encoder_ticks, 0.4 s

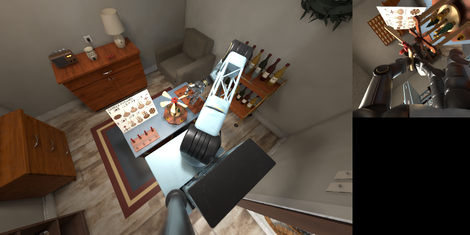R joints 62 72 13 83 33 85 60, 534 -327 296, 14 94 -32, -61 -17 -78, 0, tips 0 -10 175, 30 103 173, 0 10 177, -30 100 174. Torso joints 756. Camera -5 166 1150, 40 -28 -87, -57 -82 0
2754,2865,2192,2989,2419,3017,2734,0,0,-10,175,30,103,173,0,10,177,-30,100,174,756

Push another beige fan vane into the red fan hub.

2870,2807,2207,3208,2574,2835,2653,0,0,14,161,30,108,170,0,-28,153,-30,100,175,756
